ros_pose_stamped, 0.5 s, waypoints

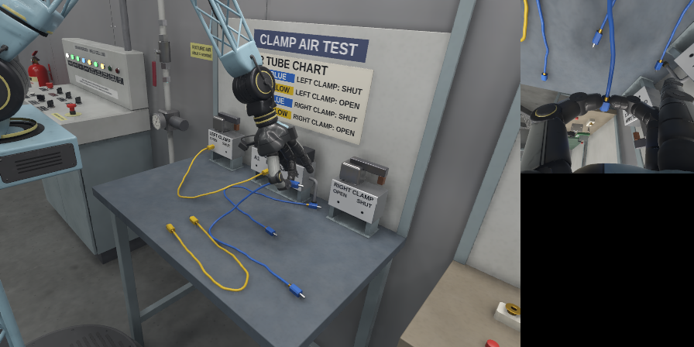R 601 -390 164, 20 -36 -91, 92 38 5, 10, tips 0 -19 158, 30 103 173, 0 14 160, -30 95 176. Camera -48 -886 577, 66 62 -43, 70 -71 5
pose: {position: {x: 0.6006, y: -0.3905, z: 0.1643}, orientation: {x: 0.549, y: 0.809, z: -0.095, w: 0.189}}
gripper: {position: 0.0095}
thumb: {thumb_x: 0.0000, thumb_y: -0.0190, thumb_z: 0.1577}
index: {index_x: 0.0303, index_y: 0.1030, index_z: 0.1734}
middle: {middle_x: 0.0000, middle_y: 0.0138, middle_z: 0.1602}
ring: {ring_x: -0.0303, ring_y: 0.0947, ring_z: 0.1764}

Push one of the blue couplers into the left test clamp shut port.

pose: {position: {x: 0.6250, y: -0.2684, z: 0.1934}, orientation: {x: 0.491, y: 0.845, z: -0.076, w: 0.196}}
gripper: {position: 0.0000}
thumb: {thumb_x: 0.0000, thumb_y: -0.0100, thumb_z: 0.1528}
index: {index_x: 0.0303, index_y: 0.1070, index_z: 0.1714}
middle: {middle_x: 0.0000, middle_y: -0.0012, middle_z: 0.1523}
ring: {ring_x: -0.0303, ring_y: 0.0926, ring_z: 0.1776}
